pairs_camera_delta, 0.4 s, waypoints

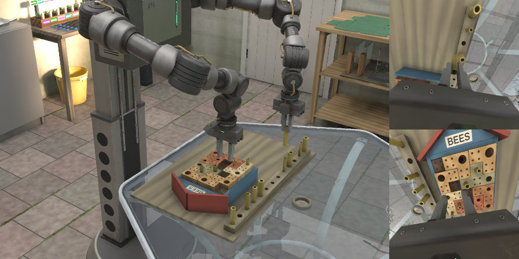R 108 92 1703, -1 88 47, -81 -28 52, 34. L 353 -5 1851, 0 89 46, 81 28 -52, 15. Base. Camera 1772, 1 -88 -47

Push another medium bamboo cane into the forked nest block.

R: position x=+94 y=+54 z=-62 rotation rx=+0.0 ry=+0.1 rz=+0.0 | L: position x=-152 y=+16 z=-43 rotation rx=+0.3 ry=-0.1 rz=+0.3 grip=-15 | base forward=+0 left=+0 turn_left=+0.0
